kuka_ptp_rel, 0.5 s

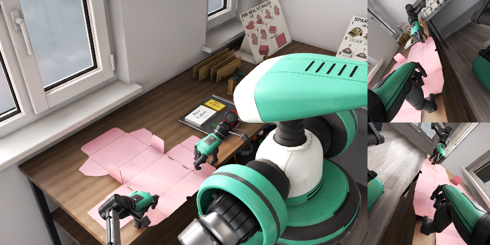R joints 22 55 -31 109 91 -58 -58, 420 -157 8, 4 16 -99, 19 97 17, 31, tips 16 14 108, 16 77 108, 6 44 74, -9 40 66, -21 39 60. L joints 34 60 -46 107 98 -53 -59, 421 151 7, 2 -17 -99, -16 97 -17, 32, tips 16 -14 108, 16 -77 107, 6 -43 74, -10 -40 66, -21 -39 59. Torso joints 222. Base. Camera -190 661 998, 53 -60 -60, -75 -66 -1

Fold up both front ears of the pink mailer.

R: PTP_REL {A1 3.55, A2 0.88, A3 -0.80, A4 3.65, A5 -0.52, A6 -1.31, A7 5.79}
R: GRIP(27.3)
R: SET_thumb({thumb_x 0.3, thumb_y 1.2, thumb_z -0.7})
L: PTP_REL {A1 2.83, A2 0.14, A3 0.63, A4 3.62, A5 -1.48, A6 -1.96, A7 6.01}
L: GRIP(25.8)
L: SET_thumb({thumb_x 1.1, thumb_y -2.5, thumb_z -1.3})
